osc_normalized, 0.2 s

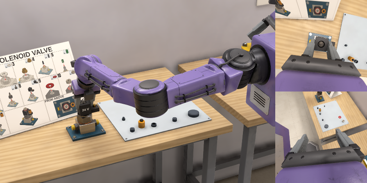R 305 29 1173, 19 72 -67, 98 -13 14, 94. L 443 649 968, 46 4 -89, 9 -100 0, 42. Base. Camera -1035 912 1782, 85 -27 -46, -31 -95 -2

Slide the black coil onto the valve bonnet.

[0.000, 0.000, 0.000, 0.000, 0.000, 0.000, -1.00, -0.005, -0.001, -0.006, 0.005, 0.002, 0.001, -0.21, 0.000, 0.000, 0.000]
